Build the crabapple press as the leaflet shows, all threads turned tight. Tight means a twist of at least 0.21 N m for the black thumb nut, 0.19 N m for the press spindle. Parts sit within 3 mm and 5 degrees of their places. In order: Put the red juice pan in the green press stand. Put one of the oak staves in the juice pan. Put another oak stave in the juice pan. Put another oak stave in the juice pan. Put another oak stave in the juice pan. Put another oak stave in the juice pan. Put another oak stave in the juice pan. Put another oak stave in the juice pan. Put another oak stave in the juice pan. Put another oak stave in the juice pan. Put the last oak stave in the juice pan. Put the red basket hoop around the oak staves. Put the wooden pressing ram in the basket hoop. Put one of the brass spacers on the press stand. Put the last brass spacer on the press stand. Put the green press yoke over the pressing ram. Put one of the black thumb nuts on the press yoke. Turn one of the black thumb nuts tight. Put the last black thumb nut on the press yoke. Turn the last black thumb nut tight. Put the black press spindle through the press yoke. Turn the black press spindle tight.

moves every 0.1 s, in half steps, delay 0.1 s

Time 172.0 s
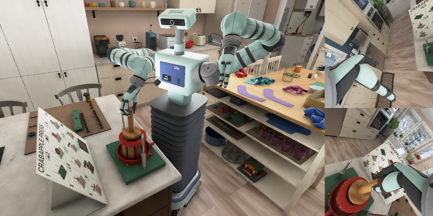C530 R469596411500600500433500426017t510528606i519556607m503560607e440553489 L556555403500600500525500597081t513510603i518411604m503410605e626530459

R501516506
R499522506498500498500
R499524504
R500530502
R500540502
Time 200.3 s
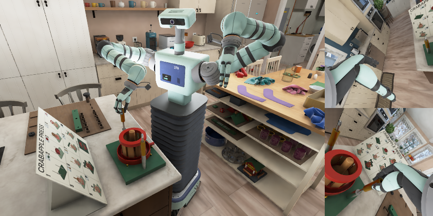C530 R454610434490599495436490424010t512531606i519553606m503555607e422550505 L556555403500600500525500597081t513510603i518411604m503410605e626530459

R501540504
R501520504
hold
hold
hold
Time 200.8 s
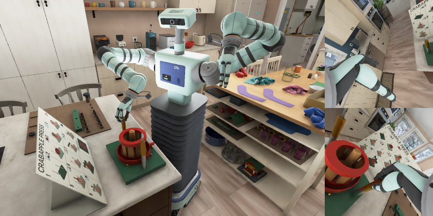C530 R455620434490599494436489424010t512531605i519553606m503555607e421556503 L556555403500600500525500597081t513510603i518411604m503410605e626530459

Rt496493499i500506500m500505500
Rt497492500m500508500
Rt498492499i499506499
Rt499490500i500507500m500508500
Rt498491499i500508500m500506499
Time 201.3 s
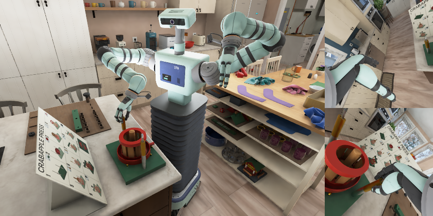C530 R455620434490599495436490424022t509525605i518558606m503562607e421556503 L556555402500600500525500597081t513510603i518411604m503410605e626530459

Rt498495499i500506500
Rt499499499m501502498
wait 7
R500498502
hold
hold
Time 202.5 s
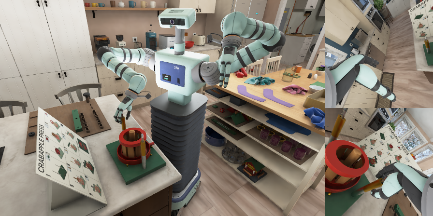C530 R455620434490599494436489424035t508519604i518565606m504568605e421556503 L556555403500600500525500597081t513510603i518411604m503410605e626530459

R501496504
R501494504t505495501i500499500m500497500
R501480504
R498462502
R500440502
R499422504
